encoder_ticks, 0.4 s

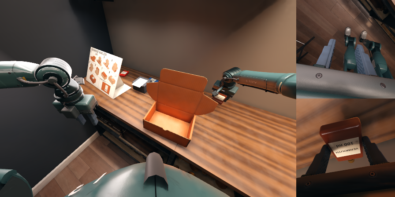R joints 95 40 -122 55 -91 57 -116, 638 -438 981, 28 -27 -92, 69 73 0, 64. L joints 127 64 -124 131 -78 80 61, 337 247 1089, 1 -1 -100, 0 -100 1, 40. Torso joints 487. Base. Head 3 42. Camera 113 4 1421, 74 4 -67, 5 -100 0
3131,2504,660,2679,1009,2702,726,64,3493,2778,640,3542,1158,2954,2747,40,487,0,0,2048,2081,2526

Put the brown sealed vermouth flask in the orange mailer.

3144,2508,662,2687,1009,2715,724,60,3494,2779,640,3543,1158,2954,2747,40,487,0,0,2048,2081,2524
